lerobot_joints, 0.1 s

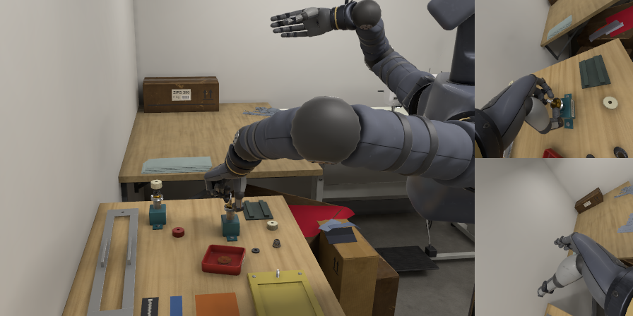R joints 120 72 -68 137 -126 97 -28, 462 -292 462, 91 37 -17, 37 -93 -4, 96, tips 15 -12 123, 21 106 124, 4 106 125, -13 107 122, -28 104 102. L joints 110 36 -119 108 80 -33 30, 536 51 65, 3 -3 -100, -66 75 -5, 13, tips 18 -26 107, 18 -65 108, 7 -44 67, -10 -42 59, -22 -40 54. Torso joints 627. Base. Camera 345 1055 545, 16 -93 -33, -98 -17 1
{"right_j1.pos": 120.0, "right_j2.pos": 72.0, "right_j3.pos": -67.8, "right_j4.pos": 136.7, "right_j5.pos": -125.7, "right_j6.pos": 96.5, "right_j7.pos": -27.8, "right_grip.pos": 100, "right_thumb_x.pos": 14.9, "right_thumb_y.pos": -12.0, "right_thumb_z.pos": 123.1, "right_index_x.pos": 21.1, "right_index_y.pos": 105.6, "right_index_z.pos": 124.2, "right_middle_x.pos": 3.9, "right_middle_y.pos": 106.3, "right_middle_z.pos": 125.3, "right_ring_x.pos": -12.5, "right_ring_y.pos": 106.7, "right_ring_z.pos": 121.6, "right_little_x.pos": -28.2, "right_little_y.pos": 104.4, "right_little_z.pos": 102.2, "left_j1.pos": 109.6, "left_j2.pos": 35.8, "left_j3.pos": -119.0, "left_j4.pos": 107.5, "left_j5.pos": 80.4, "left_j6.pos": -32.6, "left_j7.pos": 30.5, "left_grip.pos": 14, "left_thumb_x.pos": 17.7, "left_thumb_y.pos": -26.3, "left_thumb_z.pos": 107.1, "left_index_x.pos": 18.1, "left_index_y.pos": -65.0, "left_index_z.pos": 107.5, "left_middle_x.pos": 6.5, "left_middle_y.pos": -43.6, "left_middle_z.pos": 67.4, "left_ring_x.pos": -10.0, "left_ring_y.pos": -41.5, "left_ring_z.pos": 59.2, "left_little_x.pos": -21.8, "left_little_y.pos": -39.9, "left_little_z.pos": 54.2, "t1.pos": 627.0, "forward.pos": 0.0, "left.pos": 0.0, "turn_left.pos": 0.0}

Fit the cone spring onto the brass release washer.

{"right_j1.pos": 120.0, "right_j2.pos": 72.0, "right_j3.pos": -67.8, "right_j4.pos": 136.7, "right_j5.pos": -125.7, "right_j6.pos": 96.5, "right_j7.pos": -27.8, "right_grip.pos": 100, "right_thumb_x.pos": 14.9, "right_thumb_y.pos": -12.0, "right_thumb_z.pos": 123.1, "right_index_x.pos": 21.1, "right_index_y.pos": 105.6, "right_index_z.pos": 124.3, "right_middle_x.pos": 3.9, "right_middle_y.pos": 106.3, "right_middle_z.pos": 125.3, "right_ring_x.pos": -12.6, "right_ring_y.pos": 106.7, "right_ring_z.pos": 121.6, "right_little_x.pos": -28.2, "right_little_y.pos": 104.3, "right_little_z.pos": 102.2, "left_j1.pos": 109.6, "left_j2.pos": 35.8, "left_j3.pos": -119.0, "left_j4.pos": 107.5, "left_j5.pos": 80.4, "left_j6.pos": -32.6, "left_j7.pos": 30.5, "left_grip.pos": 15, "left_thumb_x.pos": 17.7, "left_thumb_y.pos": -25.7, "left_thumb_z.pos": 107.2, "left_index_x.pos": 17.3, "left_index_y.pos": -67.5, "left_index_z.pos": 108.0, "left_middle_x.pos": 6.5, "left_middle_y.pos": -43.6, "left_middle_z.pos": 73.4, "left_ring_x.pos": -10.0, "left_ring_y.pos": -41.6, "left_ring_z.pos": 60.8, "left_little_x.pos": -20.8, "left_little_y.pos": -39.2, "left_little_z.pos": 57.8, "t1.pos": 627.0, "forward.pos": -0.1, "left.pos": 0.0, "turn_left.pos": 0.0}
